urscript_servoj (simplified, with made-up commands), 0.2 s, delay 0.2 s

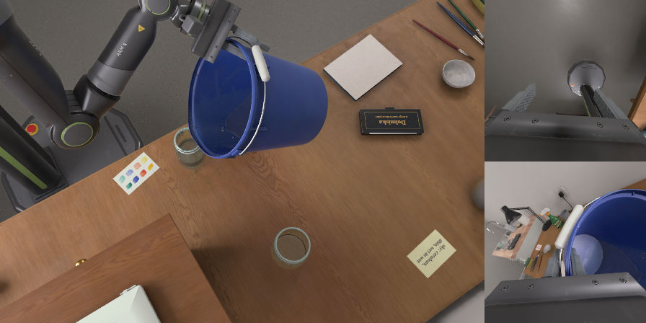R joints 3 16 124 -32 -82 84, 494 -428 322, 61 -67 -42, -75 -33 -57, 18. L joints -11 146 141 125 -41 38, 311 320 458, 0 0 -100, 0 -100 0, 110. Torso joints 843. Camera 187 -844 1053, 20 31 -93, 85 -53 1
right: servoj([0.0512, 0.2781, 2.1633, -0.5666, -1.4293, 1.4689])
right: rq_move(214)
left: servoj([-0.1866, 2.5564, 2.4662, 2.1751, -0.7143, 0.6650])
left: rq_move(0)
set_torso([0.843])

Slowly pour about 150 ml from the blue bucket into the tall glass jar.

right: servoj([0.1088, 0.3126, 2.1438, -0.5120, -1.5126, 1.4189])
right: rq_move(254)
left: servoj([-0.1839, 2.5496, 2.4681, 2.1683, -0.7191, 0.6705])
